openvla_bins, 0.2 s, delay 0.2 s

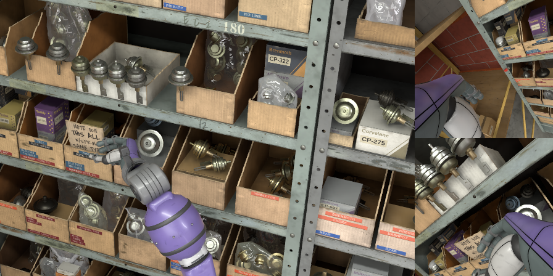R -257 32 1628, -88 1 47, 40 -51 76, 26, tips 15 26 124, 24 68 125, 6 67 125, -10 40 66. L -595 76 1477, -3 85 52, 41 48 -77, 96, tips 15 12 123, 21 -106 124, 4 -106 125, -13 -107 122. Camera 1028, 3 -85 -52

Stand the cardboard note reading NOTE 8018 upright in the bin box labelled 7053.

done
